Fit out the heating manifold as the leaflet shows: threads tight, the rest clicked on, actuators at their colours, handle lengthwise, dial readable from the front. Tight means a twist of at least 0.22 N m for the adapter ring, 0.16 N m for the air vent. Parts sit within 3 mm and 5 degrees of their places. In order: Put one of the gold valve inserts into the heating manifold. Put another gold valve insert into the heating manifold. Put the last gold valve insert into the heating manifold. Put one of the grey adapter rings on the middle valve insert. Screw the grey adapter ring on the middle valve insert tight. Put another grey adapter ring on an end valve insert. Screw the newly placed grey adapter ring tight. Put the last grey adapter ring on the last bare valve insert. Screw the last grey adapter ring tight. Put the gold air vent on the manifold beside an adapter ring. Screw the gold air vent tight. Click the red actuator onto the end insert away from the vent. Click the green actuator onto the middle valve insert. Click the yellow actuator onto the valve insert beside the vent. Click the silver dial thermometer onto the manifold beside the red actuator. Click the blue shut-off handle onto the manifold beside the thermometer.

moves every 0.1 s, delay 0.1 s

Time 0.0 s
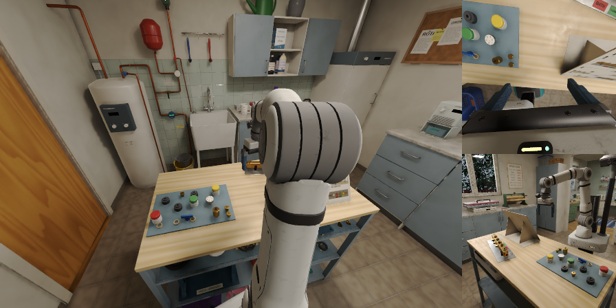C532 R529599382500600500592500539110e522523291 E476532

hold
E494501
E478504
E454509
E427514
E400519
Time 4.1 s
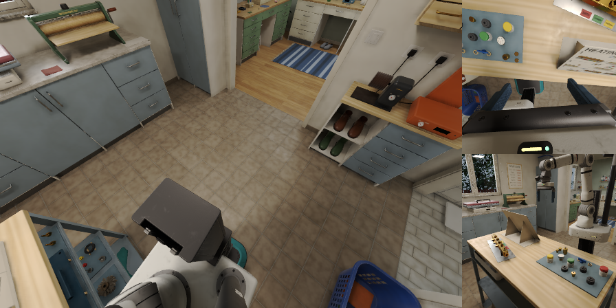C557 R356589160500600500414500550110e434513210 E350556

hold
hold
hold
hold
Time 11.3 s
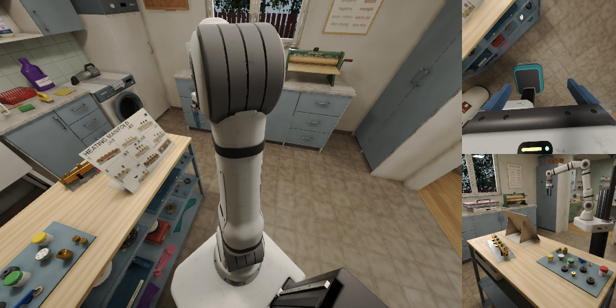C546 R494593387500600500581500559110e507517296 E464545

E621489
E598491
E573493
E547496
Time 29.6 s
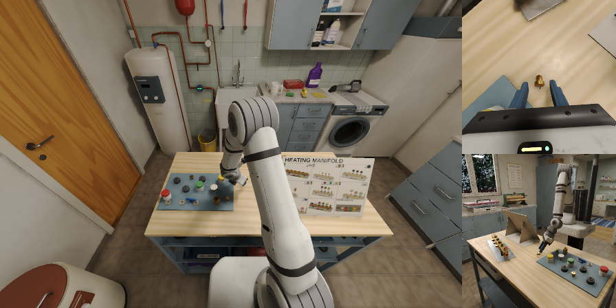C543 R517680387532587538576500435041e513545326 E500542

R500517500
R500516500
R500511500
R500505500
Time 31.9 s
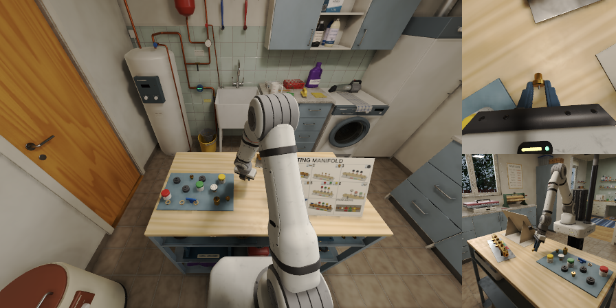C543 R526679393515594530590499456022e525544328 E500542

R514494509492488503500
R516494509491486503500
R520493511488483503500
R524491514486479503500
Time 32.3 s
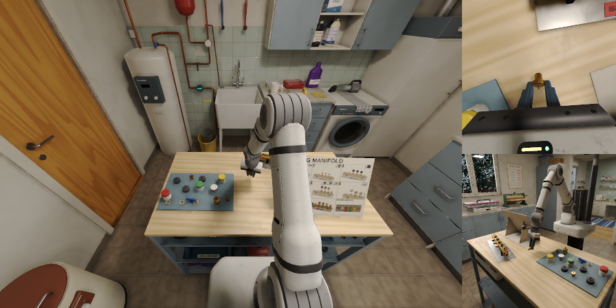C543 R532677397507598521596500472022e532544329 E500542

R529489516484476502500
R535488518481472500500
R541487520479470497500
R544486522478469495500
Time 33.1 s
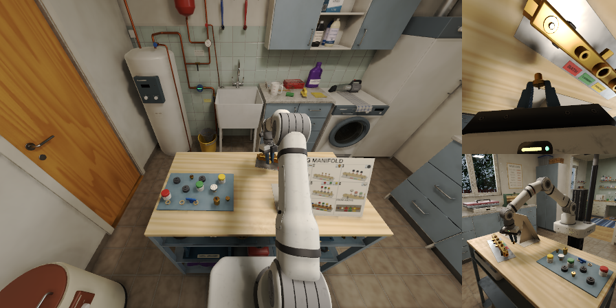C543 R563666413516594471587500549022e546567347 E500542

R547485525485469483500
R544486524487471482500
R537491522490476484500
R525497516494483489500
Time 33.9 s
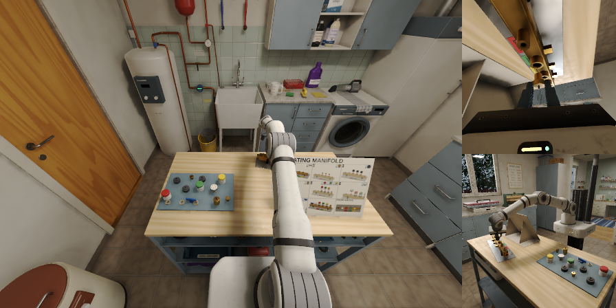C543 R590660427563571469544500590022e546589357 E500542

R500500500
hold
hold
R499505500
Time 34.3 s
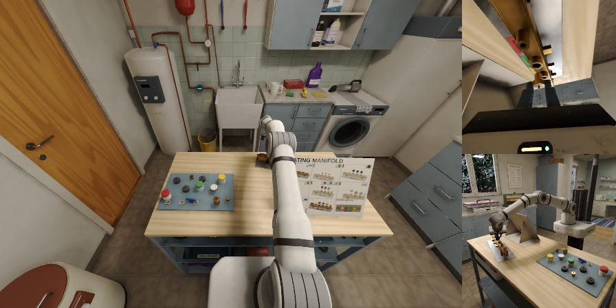C543 R590660427563572470543500590022e546588356 E500542

R498510499
R498513499
R499513499
R500513500
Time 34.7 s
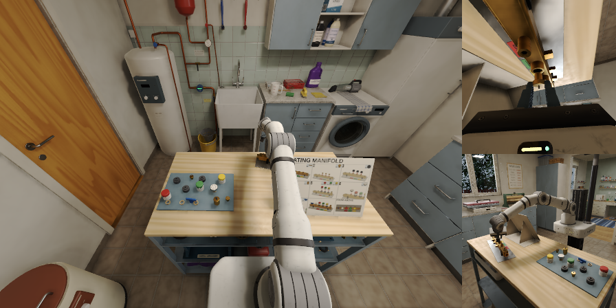C543 R590663427563572470543500590022e546590357 E500542

R500511500
R500506500
hold
hold
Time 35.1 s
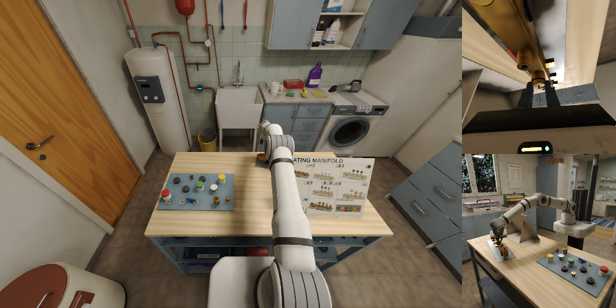C543 R590668427563572470543500590022e546592357 E500542

R500500499500500500513
hold
hold
R500500500
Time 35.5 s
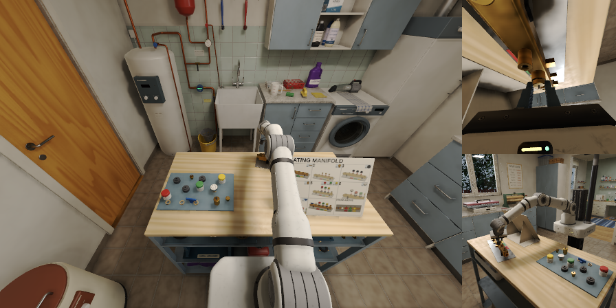C543 R590668427563572470543500590027e546592358 E500542

hold
hold
R499496500
R497489499
R487485497501500502500
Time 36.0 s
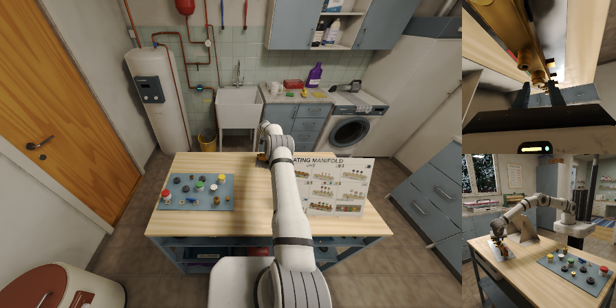C543 R589668427563572470543500590035e545592357 E500542

R470485493502501504500
R455489490503501506506
R446495489503501507500
R443501488503501508500
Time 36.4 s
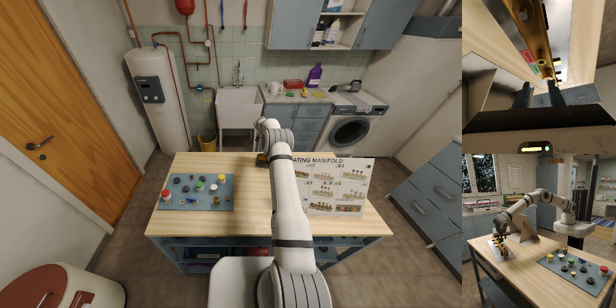C543 R578662425559575472544499590035e541582355 E500542

R442504488503501509500
R442504488504501509500
R442504487504501508500
R441504487504501508500
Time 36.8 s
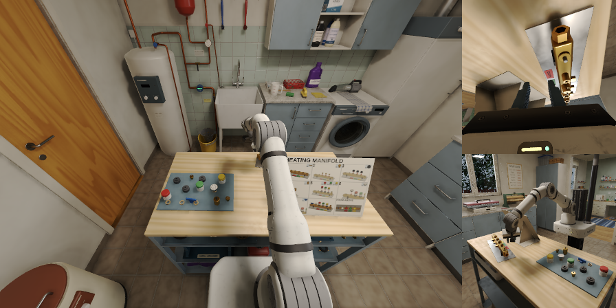C543 R554663420550583475545500589038e531573351 E500542

R441504488504501509500
R442503489504501509500
R443503488504502508500
R442504488504502508500
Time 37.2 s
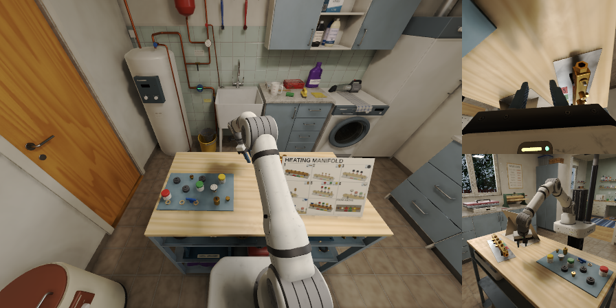C543 R529665415540590480546499589041e521567346 E500542

R441504488504501509500
R442504488504501509500
R442504488504501508500
R442503489504501508500
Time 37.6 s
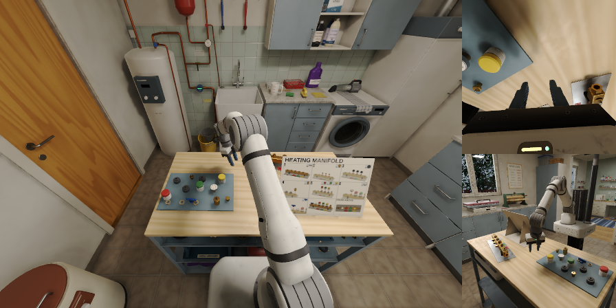C543 R504666410529595485548499588041e512564342 E500542

R441503489504501508500
R442503488504501509500
R442503488504501509500
R442503488504501508500
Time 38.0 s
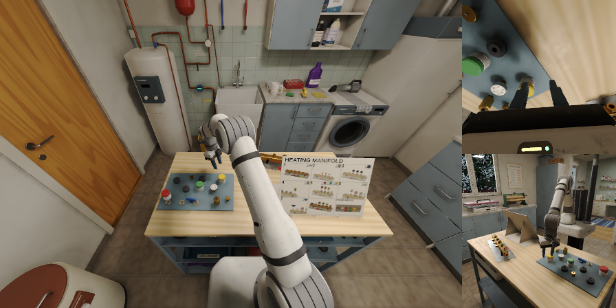C543 R479668406518598491549499587041e503563338 E500542

R442504489504501508500
R444505489504501508500
R447506490504500508500
R458507491503500506500
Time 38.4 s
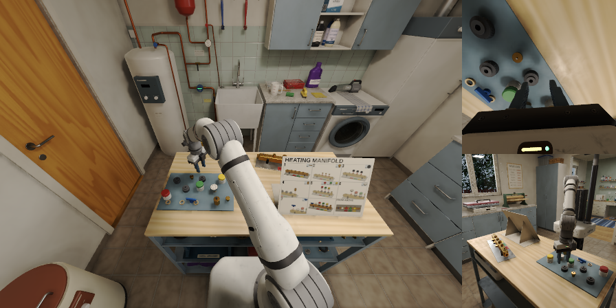C543 R455670401506600497550500586041e493564334 E500542

R473508494502501504500
R486506498
hold
R499501500
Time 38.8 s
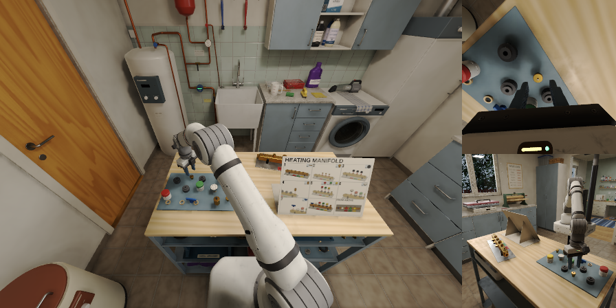C543 R442673399501600500551500586041e488567332 E500542

hold
hold
hold
R501504499
R501510498
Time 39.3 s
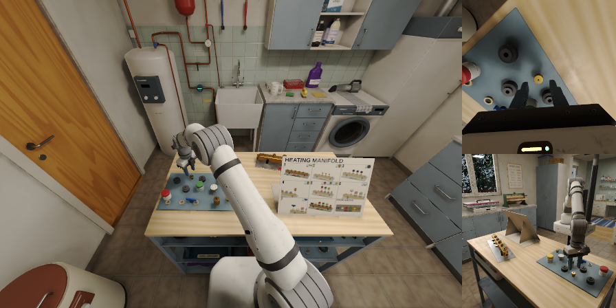C543 R442673399500600500551500586041e488568332 E500542

R501517498
R501521498
R501518499
R501513500
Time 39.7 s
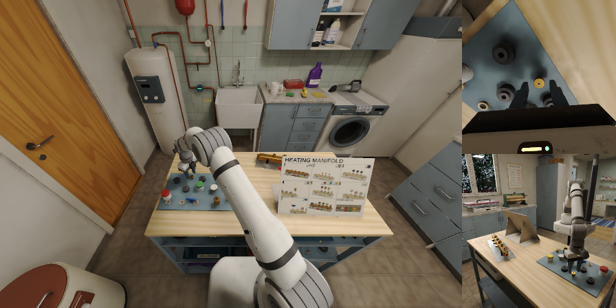C543 R442681398500600500551500586041e487570334 E500542

R500506500
hold
hold
R500499500500500500460
hold
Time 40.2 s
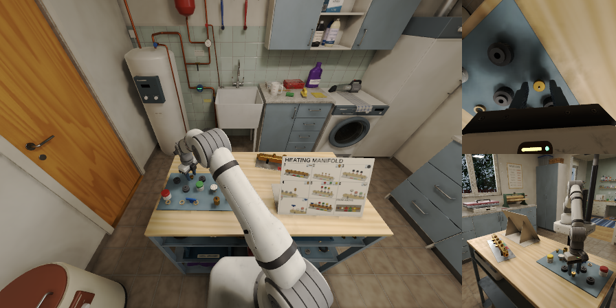C543 R442683398500600500551500586041e486572334 E500542

hold
hold
hold
R500500500
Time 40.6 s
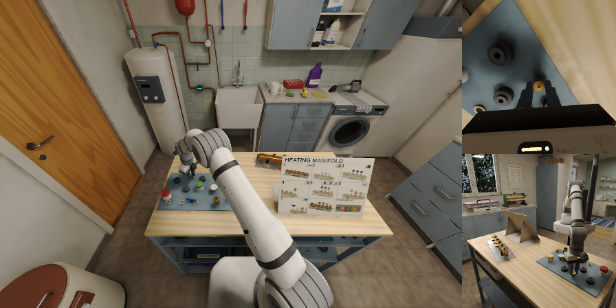C543 R442683398500600500551500586022e486572334 E500542

hold
hold
R500493500
R503485500
R515477502501503500500
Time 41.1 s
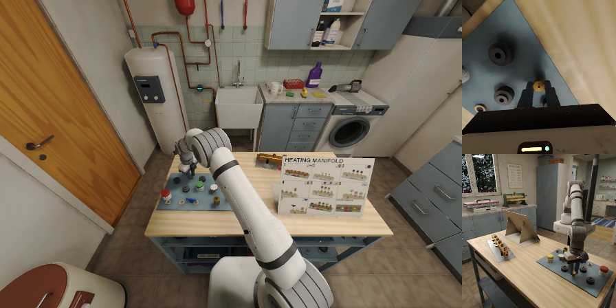C543 R442681398500600500551500586022e487572334 E500542

R530475504500506500500
R545480507500508500500
R553488509500510500500
R556493509500511500500
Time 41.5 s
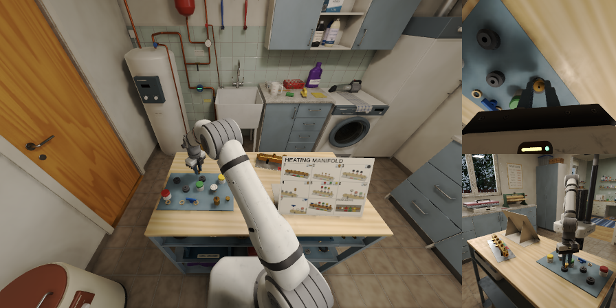C543 R457673400500600501559499581022e494563333 E500542

R557494509500511500500
R557494509500511500500
R557493509500511500500
R557493509499511499500
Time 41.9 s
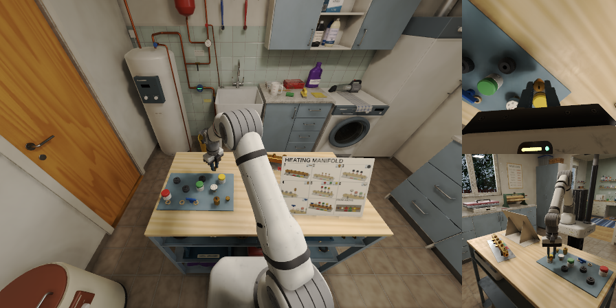C543 R481670404499600500571500570022e507556334 E500542

R557493509499511499500
R556494509500511500500
R556494510501511500500
R557494509500511499500
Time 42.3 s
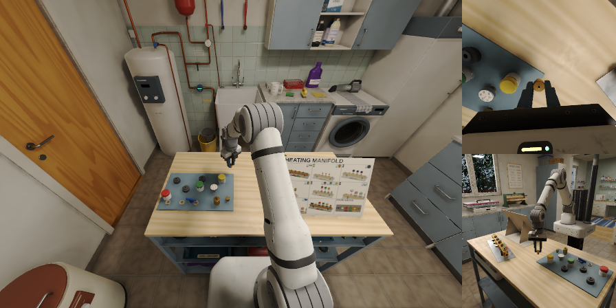C543 R505667408499600500582500558022e520552335 E500542

R557493509500511499500
R556493509500512500500
R556493509500512500500
R557493510500511499500
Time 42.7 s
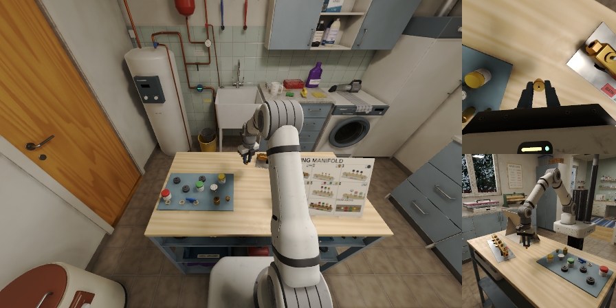C543 R528665411499600500590500543022e532551336 E500542

R557494509500511499500
R556493509500511500500
R556494509500511500500
R557494509500511500500
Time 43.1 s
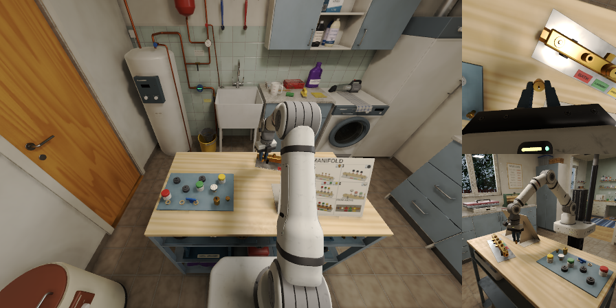C543 R553662415500600500596500528022e544552337 E500542

R557494509500511499500
R557493510500511499500
R556493509500511500500
R556493509500511500500
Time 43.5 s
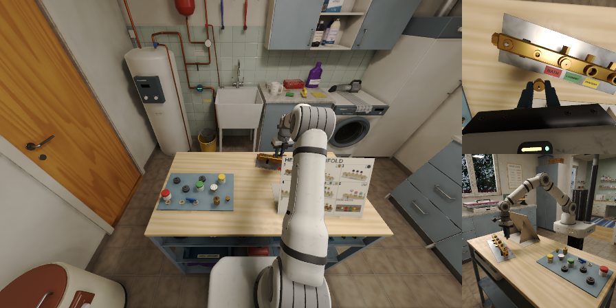C543 R577660419500600500599500512022e556556339 E500542

R556494509501511499500
R552499509501510499500
R545505507500509500500
R530511505500506500500
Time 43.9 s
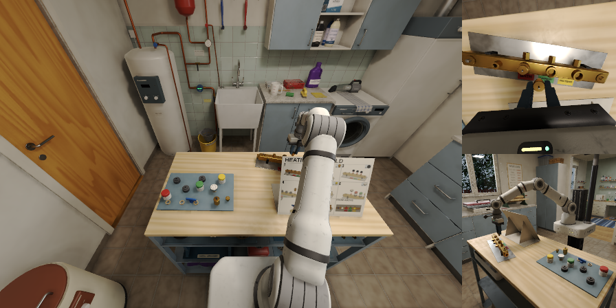C543 R599658422500600500600500497022e567564341 E500542

R514513502
R503509501
hold
hold
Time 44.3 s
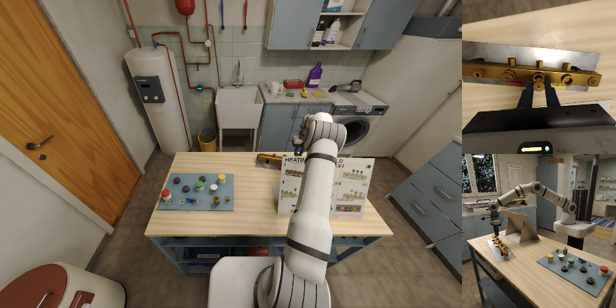C543 R605663423500600500600500493022e572570342 E500542

hold
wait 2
R499504499
R499508499
R499511500
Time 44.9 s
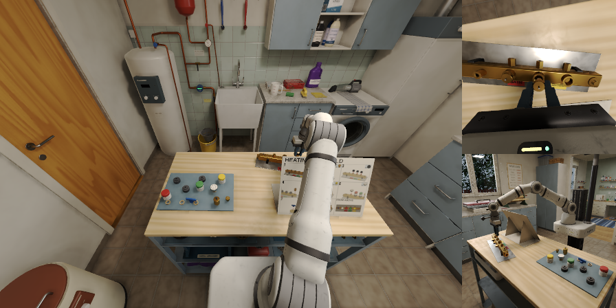C543 R605663423500600500600500493022e572570343 E500542

R499511500
R500511500
R500509500
R500505500
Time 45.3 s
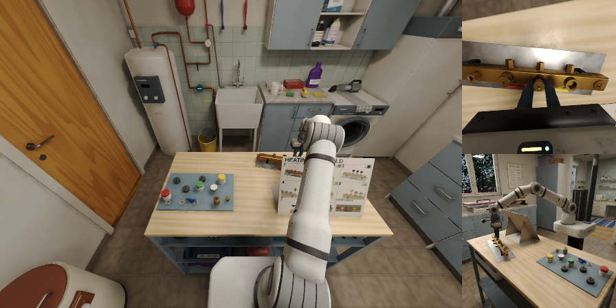C543 R605668423500600500600500493022e572572344 E500542

hold
hold
R500501500500500500513
hold
hold
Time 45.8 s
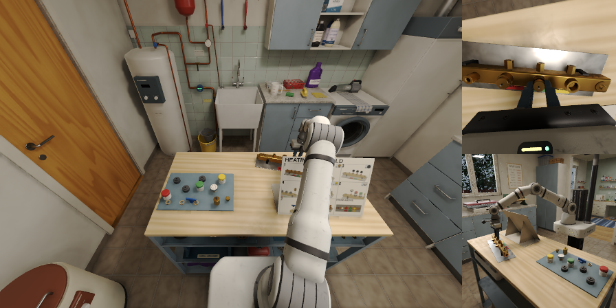C543 R605669423500600500600500493022e572573344 E500542

hold
hold
hold
R500496499
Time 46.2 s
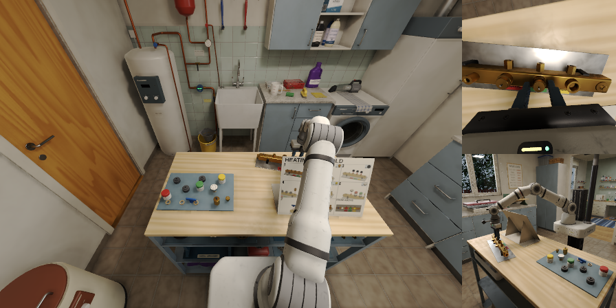C543 R605670423500600500600500493035e572573344 E500542

R499489499
R490481498500501500500
R476476497500502500500
R460479495500502500506
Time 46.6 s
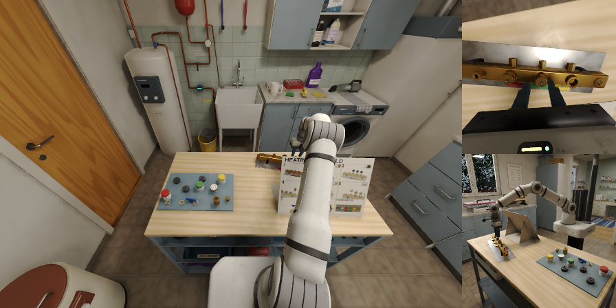C543 R602664423500600500600500492035e571570343 E500542

R450487493500503500500
R444496492500503500500
R443502492499503500500
R443504490499503501500
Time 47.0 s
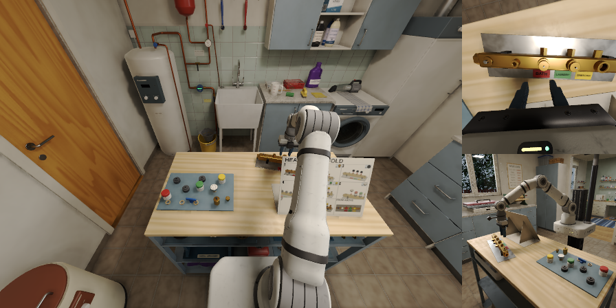C543 R581660420501600501599499488041e560559340 E500542

R444504487500503501500
R445504483500504500500
R446504480500504500500
R448505478500503501500
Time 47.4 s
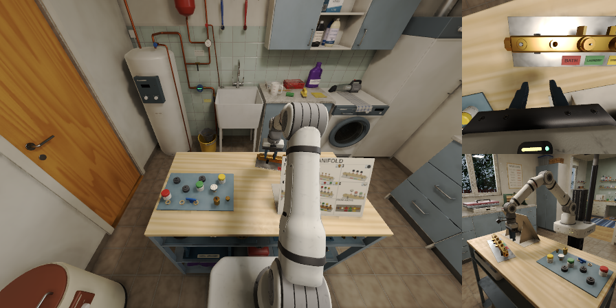C543 R557662415501600500599499483041e549553337 E500542

R449504474500503501500
R450504471500503500500
R452504468500503500500
R455505465500504501500
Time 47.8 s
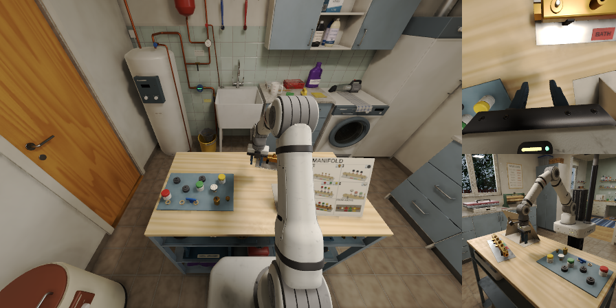C543 R535664404501600501598499479041e538546332 E500542

R457504462500504501500
R459504459499503500500
R461504457499503500500
R464505456500503501500
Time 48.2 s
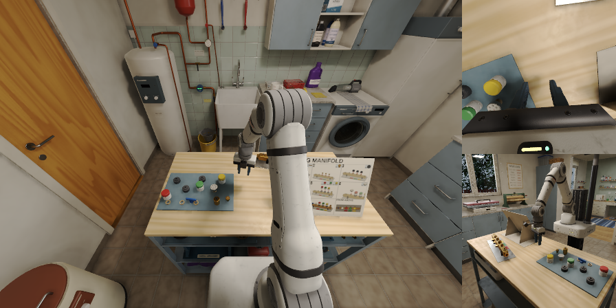C543 R517666387501600500596499474041e528540324 E500542

R466505454500503501500
R468505455499503500500
R470507458499503500500
R476508466
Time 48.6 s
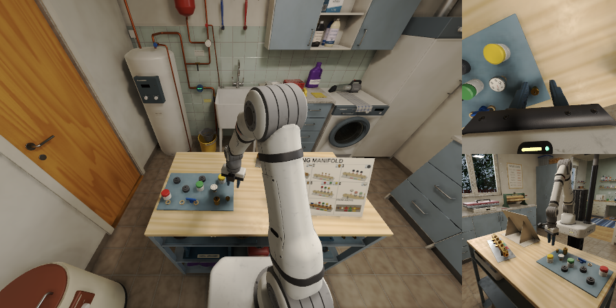C543 R503668369501600500595499469041e521535316 E500542

R484509478500501501500
R492507489500501501500
hold
hold
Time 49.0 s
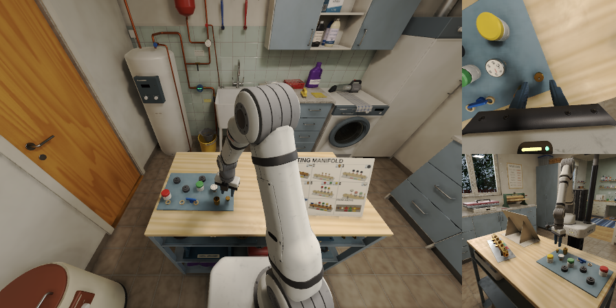C543 R497671360500600500594500467041e516534313 E500542

R500500500
hold
R500503500
R500507500
R500515500
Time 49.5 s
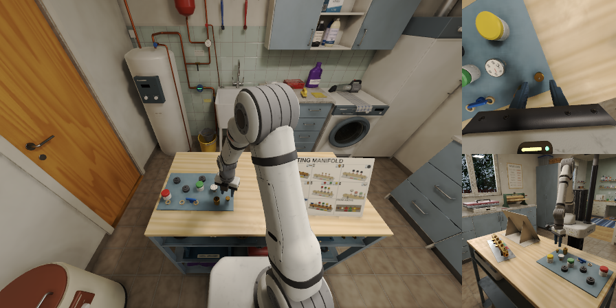C543 R497672360500600500594500467041e516534314 E500542

R499523501
R499524501
R500518500
R501510499
